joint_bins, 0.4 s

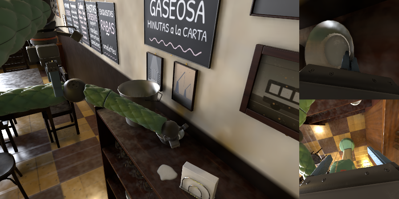R joints 152 48 -110 118 -43 98 -115, 508 -195 546, 0 0 -100, 0 -100 0, 110. L joints 96 -7 -124 48 -98 70 -138, 1049 -118 29, 45 34 -83, -22 -86 -47, 3. Torso joints 883. Camera 464 -789 780, 47 75 -47, 85 -53 0

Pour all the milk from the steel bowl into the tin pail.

128 128 128 128 128 128 128 255 134 136 133 142 131 126 134 0 128
